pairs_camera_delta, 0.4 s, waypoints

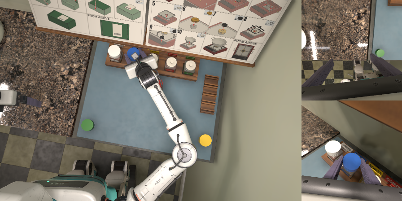R -81 -218 1063, -29 -55 79, 92 -40 6, 57. L -506 12 884, -1 15 99, 100 2 0, 128. Base. Camera 1158, 1 -15 -99

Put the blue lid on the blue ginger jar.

R: position x=+0 y=+1 z=+7 rotation rx=+0.1 ry=+0.4 rz=+3.5 grip=-10 | base forward=+0 left=+0 turn_left=+0.0
